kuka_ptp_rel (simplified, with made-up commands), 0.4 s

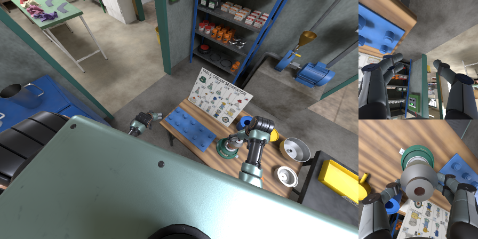R joints 5 -1 97 0 -101 -110, 441 -229 191, -1 1 -100, -33 94 1, 66, tips 0 -41 145, 12 42 147, -12 41 146. L joints -18 14 98 -1 -45 -66, 449 345 137, 58 15 -80, -26 97 0, 63, tips 0 41 146, 12 -39 147, -12 -39 147. Torso joints 922. Base. Camera 111 23 904, 42 17 -89, 37 -93 0

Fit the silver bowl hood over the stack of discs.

R: PTP_REL {A1 0.05, A2 0.16, A3 -0.92, A4 0.20, A5 0.86, A6 0.03}
R: GRIP(50.6)
L: PTP_REL {A1 0.00, A2 -0.10, A3 0.07, A4 -0.12, A5 -0.08, A6 -0.02}
L: GRIP(63.3)
